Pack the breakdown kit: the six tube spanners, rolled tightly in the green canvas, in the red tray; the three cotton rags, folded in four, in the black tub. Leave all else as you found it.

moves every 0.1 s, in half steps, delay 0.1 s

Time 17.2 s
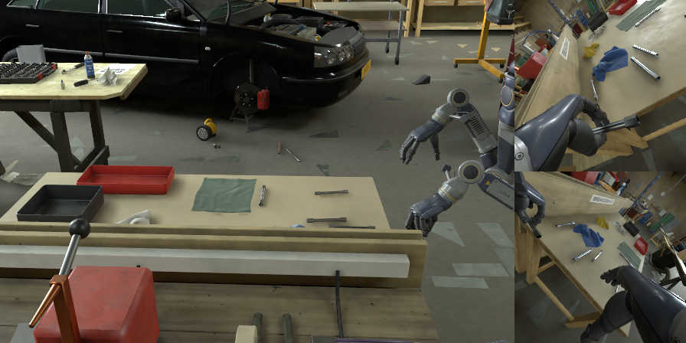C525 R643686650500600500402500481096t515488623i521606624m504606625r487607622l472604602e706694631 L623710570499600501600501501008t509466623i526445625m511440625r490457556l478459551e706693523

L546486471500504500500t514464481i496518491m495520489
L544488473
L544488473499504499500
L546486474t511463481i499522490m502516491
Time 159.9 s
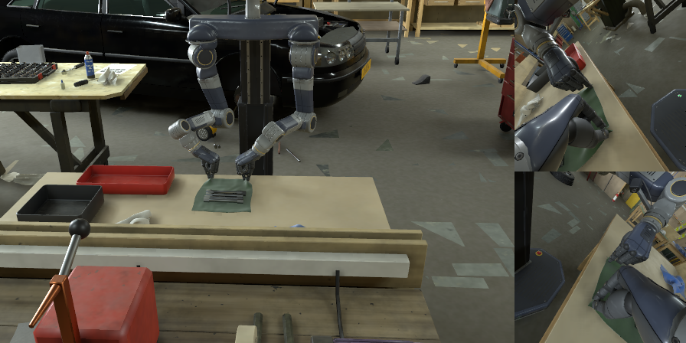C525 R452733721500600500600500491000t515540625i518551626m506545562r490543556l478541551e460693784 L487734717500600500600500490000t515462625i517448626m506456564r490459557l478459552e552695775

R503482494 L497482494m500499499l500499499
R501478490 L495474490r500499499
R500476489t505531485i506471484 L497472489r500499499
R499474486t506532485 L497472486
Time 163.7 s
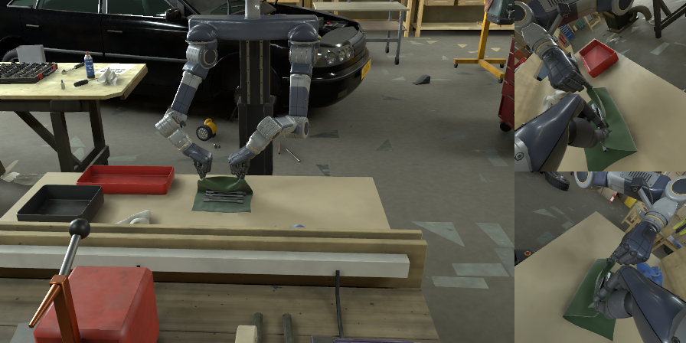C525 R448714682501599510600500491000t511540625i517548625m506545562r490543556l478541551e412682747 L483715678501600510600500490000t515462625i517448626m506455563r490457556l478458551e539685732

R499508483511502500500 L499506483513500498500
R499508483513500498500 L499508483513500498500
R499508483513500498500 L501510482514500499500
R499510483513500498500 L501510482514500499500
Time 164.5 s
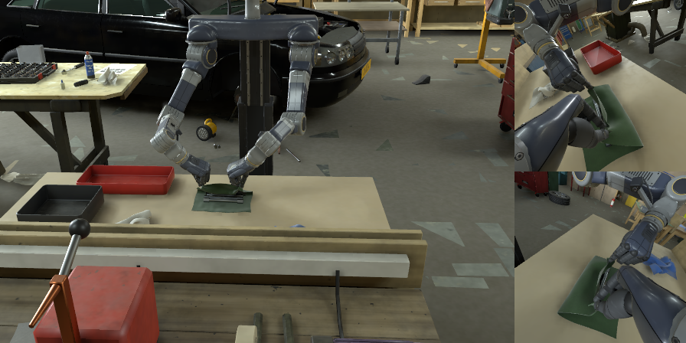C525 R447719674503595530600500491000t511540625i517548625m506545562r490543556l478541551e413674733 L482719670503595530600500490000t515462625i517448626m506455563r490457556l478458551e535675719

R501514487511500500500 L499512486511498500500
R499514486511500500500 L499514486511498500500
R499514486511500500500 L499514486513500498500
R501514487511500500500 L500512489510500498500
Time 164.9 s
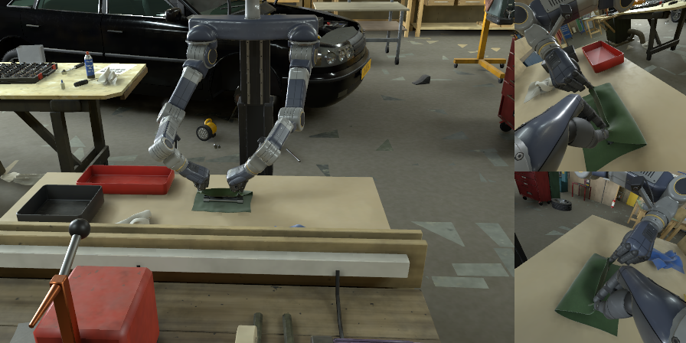C525 R447723671503592539600500491000t511540625i517548625m506545562r490543556l478541551e416668725 L482723667503592539600501491000t515462625i517448626m506455563r490457556l478458551e532665711

R500512489511502500500 L501508493507500498500
R501508493508502500500 L503504500
L503498503500500500500
hold
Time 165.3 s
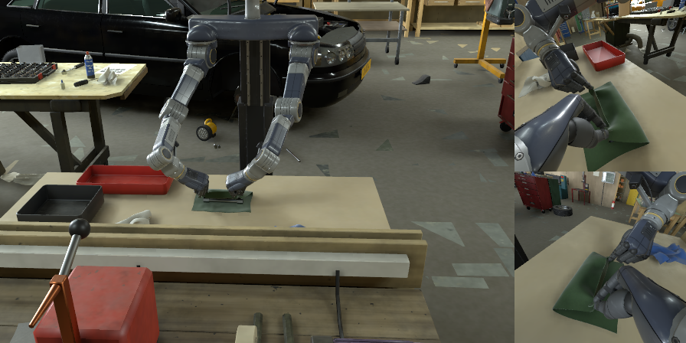C525 R447725668504589546599500490000t511540625i517548625m506545562r490543556l478541551e419663719 L481725665504590543600500491000t515462625i517448626m506455563r490457556l478458551e530657706

hold
hold
hold
hold
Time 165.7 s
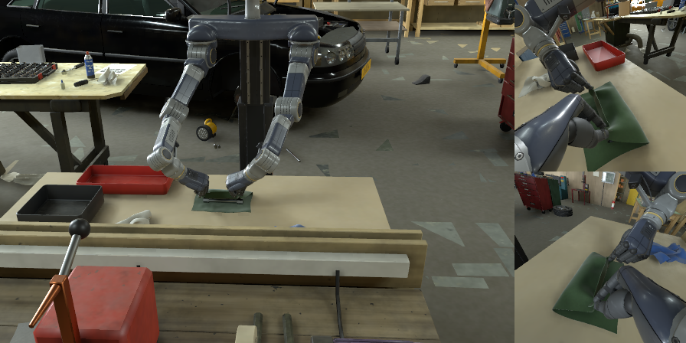C525 R447725669504589545599500490000t511540625i517548625m506545562r490543556l478541551e419663719 L481725665504590543600500491000t515462625i517448626m506455563r490457556l478458551e530657706

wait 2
R502496504
Re498500496 Le500502497
R502496504e497508497 Le501518501
Re496518499 Le504532504
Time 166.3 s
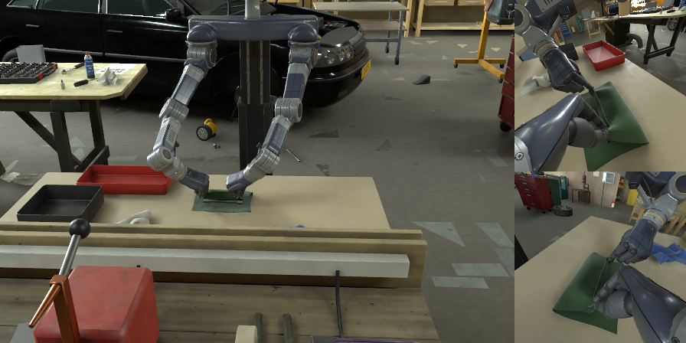C525 R447725669504589545599500490000t511540625i517548625m506545562r490543556l478541551e418665719 L481725665504590543600500491000t515462625i517448626m506455563r490457556l478458551e530659706

Re493524499 L503496506e504538504
Re493526499 Le504540504
Re493528499 Le503540503
Re494530497 Le501538499
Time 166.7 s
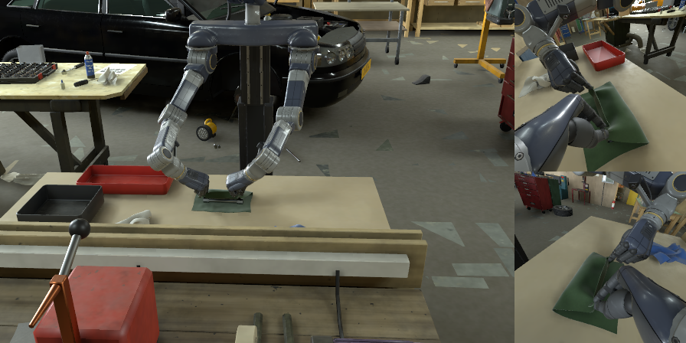C525 R447725669504589545599501490000t511540625i517548625m506545562r490543556l478541551e416671721 L482724665504590543600500491000t515462625i517448626m506455563r490457556l478458551e531670708

Re494530497 Le500536497
Re494530495 Le500534497
Re494528495 Le500532494
Re495528493 Le500530494
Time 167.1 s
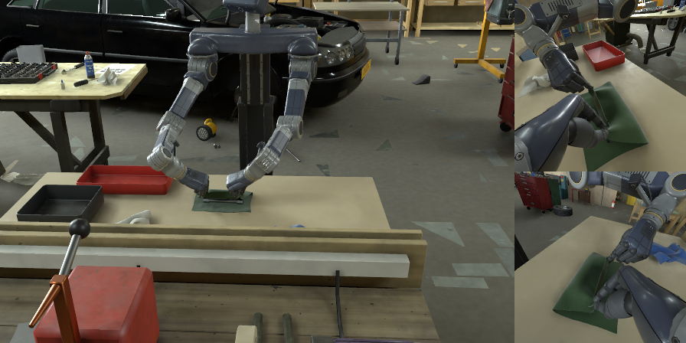C525 R447725669504589545599501490000t511540625i517548625m506545562r490543556l478541551e414679721 L482724665504590543600500491000t515462625i517448626m506455563r490457556l478458551e532679709

Re497528494 Le498528493
Re495526493 Le498528493
Re495526493 Le498528493
Re497524492 Le498524493
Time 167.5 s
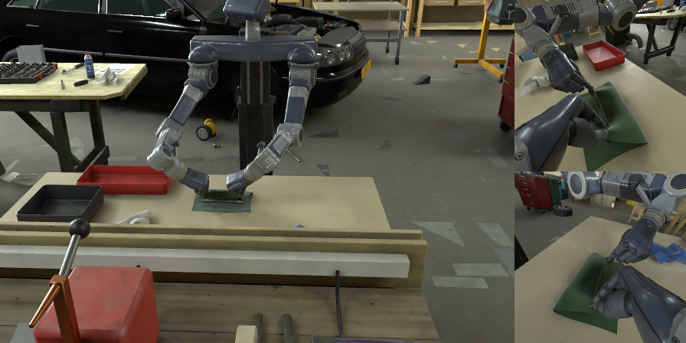C525 R447725669504589545599501490000t511540625i517548625m506545562r490543556l478541551e413686721 L482724665504590543600500491000t515462625i517448626m506455563r490457556l478458551e532686709

R501500501501500499500e498516493 L500500503e498516493
Re501508493 Le497506494
hold
hold
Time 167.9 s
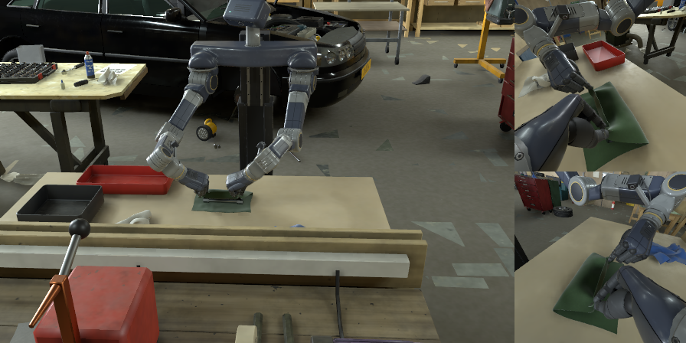C525 R447725669505589546599500490000t511540625i517548625m506545562r490543556l478541551e413688720 L481724665504590543600500491000t515462625i517448626m506455563r490457556l478458551e531689708

L501502501501500501500
R503504500 L503504500503500500500
R501504499501500501500 L503504497503500500500
R500504497 L501504496503500500500
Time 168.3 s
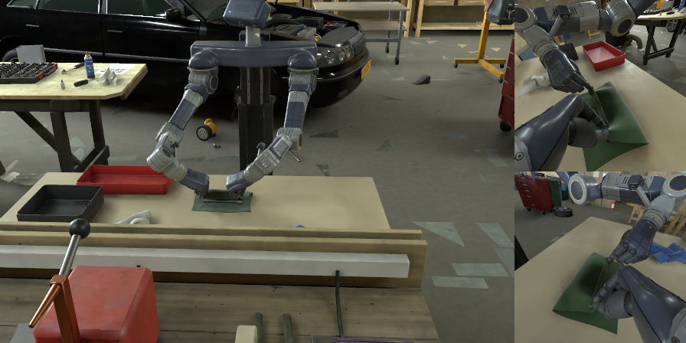C525 R447725668504589546599500490000t511540625i517548625m506545562r490543556l478541551e413688720 L482725665504589545600500491000t515462625i517448626m506455563r490457556l478458551e531688707

R501504496503498500500 L501504496503500500500
R503504497 L503506497503500500500
R503504497 L503506497503500500500
R501504499503500500500 L500506497503500500500
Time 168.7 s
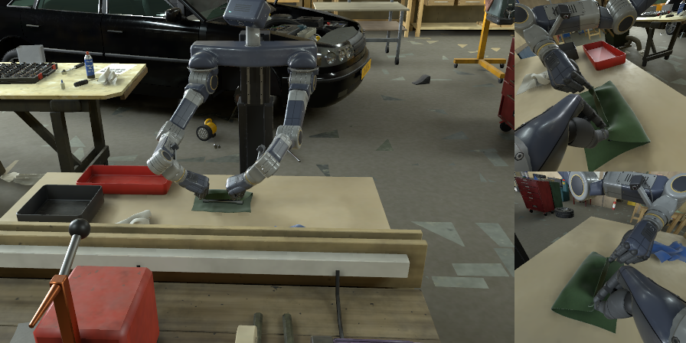C525 R447727667504588547600500491000t511540625i517548625m506545562r490543556l478541551e414686718 L482727663504588547600500491000t515462625i517448626m506455563r490457556l478458551e531684705

R501504499 L500504497503500500500
R501504499 L500504497503500500500
R501506499 L503506497503500500500
R501506499503500500500 L503506500
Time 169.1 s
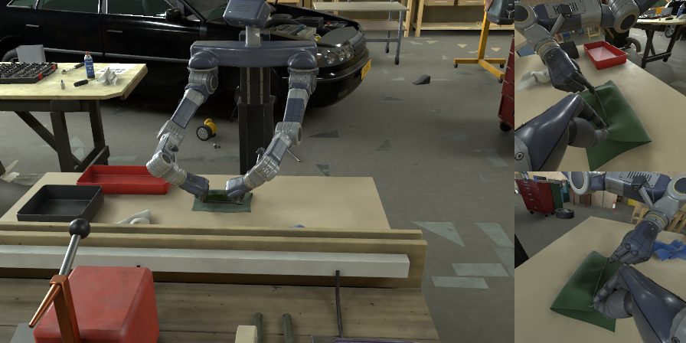C525 R447728666504587549600500491000t511540625i517548625m506545562r490543556l478541551e415685716 L481728662505587550600500491000t515462625i517448626m506455563r490457556l478458551e530679703

R501506499 L503506500
R503506500 L501506501
R501506501 L501506501
R500506503 L502506504
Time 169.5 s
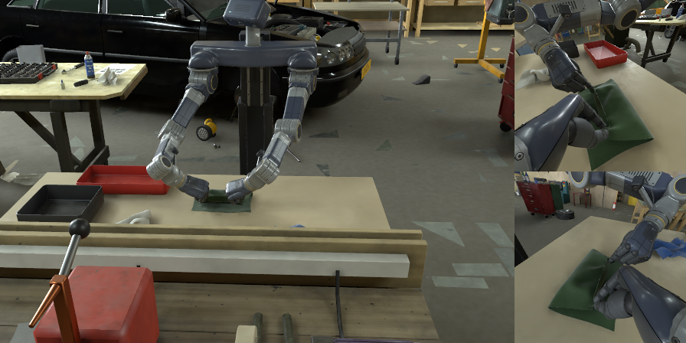C525 R447730666504587550600500491000t511540625i517548625m506545562r490543556l478541551e417684715 L481730661505587550600500490000t515462625i517448626m506455563r490457556l478458551e529676702

R500506503 L503506506
R501508501t508532486 L503508506
R503508503 L503508506
R502506504 L503508506
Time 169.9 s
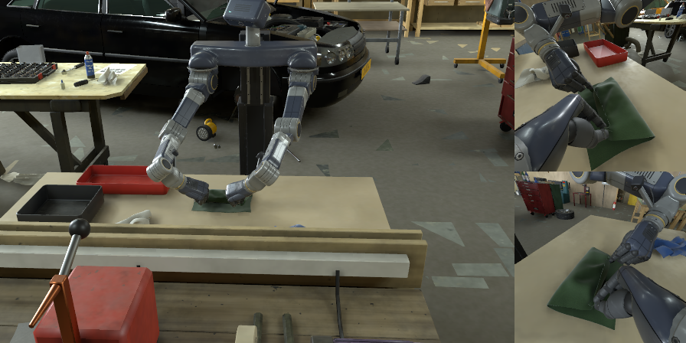C525 R447731666504587550600500491000t510541625i517548625m506545562r490543556l478541551e417684715 L481731661504587550600500491000t515462625i517448626m506455563r490457556l478458551e529675701

R502506504 L503508508
R502506504 L503506508
R502504504 L503506508
R500502506
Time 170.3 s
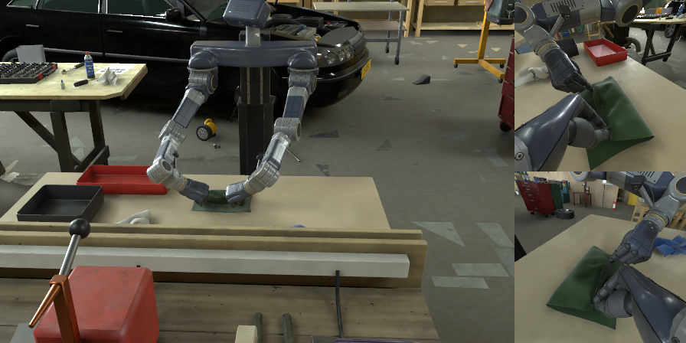C525 R447733666504587550600500491000t510542625i517548625m506545562r490543556l478541551e417684715 L481732662505587550600500491000t515462625i517448626m506455563r490457556l478458551e529676702

R502502504
hold
hold
hold
R502498504497500500500 L504506504497500500500
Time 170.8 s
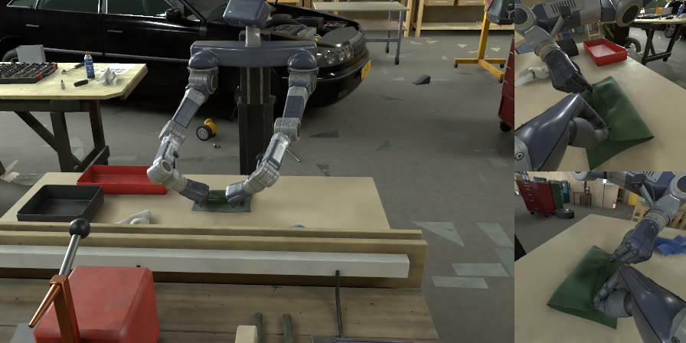C525 R447733666504587550600500491000t510542625i517548625m506545562r490543556l478541551e417685715 L481732662505587550600500491000t515462625i517448626m506455563r490457556l478458551e529676702

R500498503494500500500 L503506503494500500500
R501500501492502500500 L504506501490500502500
R501498501490502502500 L504504501487500502500
R502498504490500502500 L504502501487500502500
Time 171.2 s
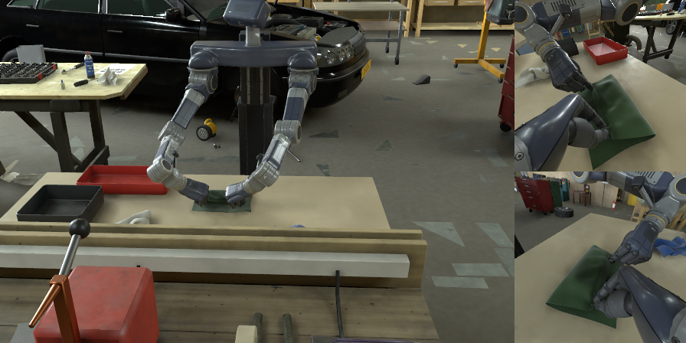C525 R447733666504589546600500490000t510542624i517548625m506545562r490543556l478541551e416687718 L481733661504589545600500490000t515462625i517448626m506455563r490457556l478458551e530682704

R500500503492500500500 L503502503489500500500
R501500501494500500500 L504502501492500500500
R501500501496500499500 L504502501494500500500
R501500501497500500500
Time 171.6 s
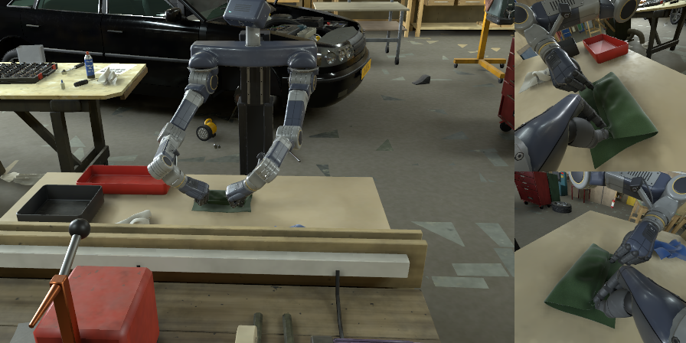C525 R447733666504591541600500490000t510542624i517548625m506545562r490543556l478541551e414689720 L481734661503592538600500490000t515462625i517448626m506455563r490457556l478458551e531687707

hold
hold
L503502503
R502500504 L503502506
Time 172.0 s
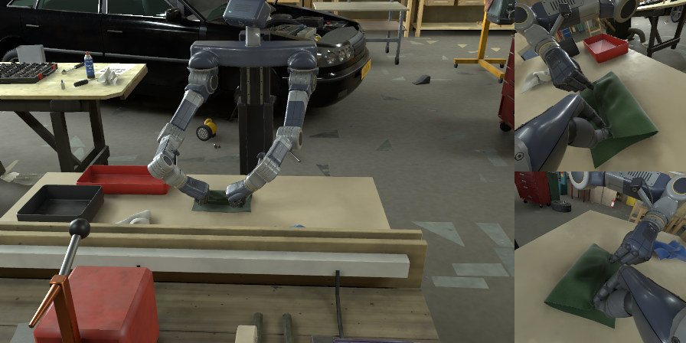C525 R447733666504591540600500490000t510542624i517548625m506545562r490543556l478541551e414689720 L481734660503593538600500491000t515462625i517448626m506455563r490457556l478458551e531687707

R502500507 L503502508
R502500510 L505502510
R502500510 L503502511
R502500510 L503502511
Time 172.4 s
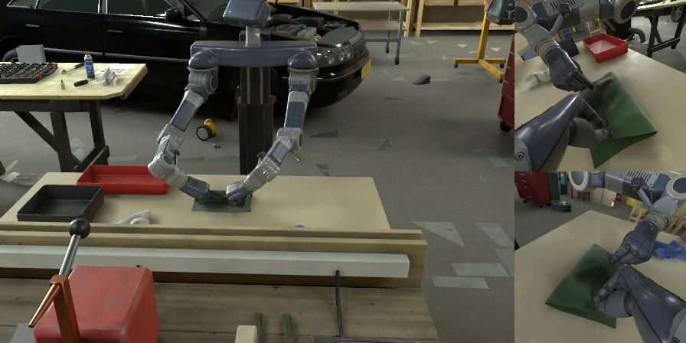C525 R447733667504592540600500490000t510542624i517548625m506545562r490543556l478541551e414690721 L481734661503593538600500491000t515462625i517448626m506455563r490457556l478458551e532689708

R502500510 L503502511
R502500510 L503502511
R502500510 L503502511
R502500510 L503502511
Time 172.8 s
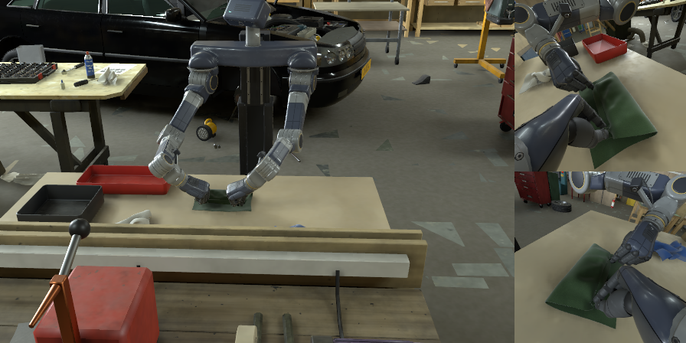C525 R447733668504592540600500490000t510542624i517548625m506545562r490543556l478541551e413692723 L482734663503593537600500491000t515462625i517448626m506455563r490457556l478458551e532691709

R500502508 L503502511499500499500
R500502508 L502502513
R503500508 L502502513
R503500508 L503502511
